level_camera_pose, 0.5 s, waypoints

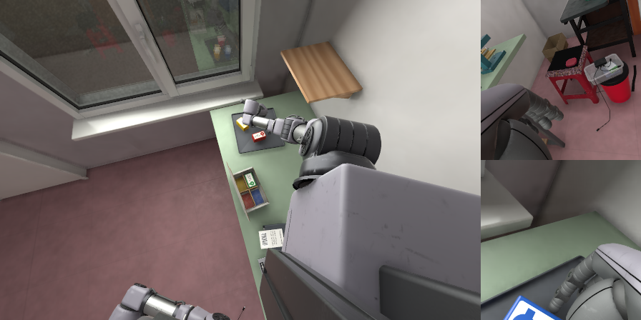R 107 883 661, -11 99 9, 78 3 63, 46, tips 24 -11 124, 22 59 125, 5 40 64, -11 40 66, -27 37 59. L -319 854 -372, -9 100 -1, -78 -6 62, 96, tips 15 12 123, 26 -105 124, 5 -106 125, -16 -106 122, -40 -102 103. Base. Head -74 69. Camera 924, 0 93 36, 100 0 0
R527721415489599509578503563046t500500500i500500500m500500500r500500500l500500500 L420713157491600499422494562096t500500500i500500500m500500500r500500500l500500500 B500500500 E500500

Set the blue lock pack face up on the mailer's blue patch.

R527721416489599509578503563046t500500501
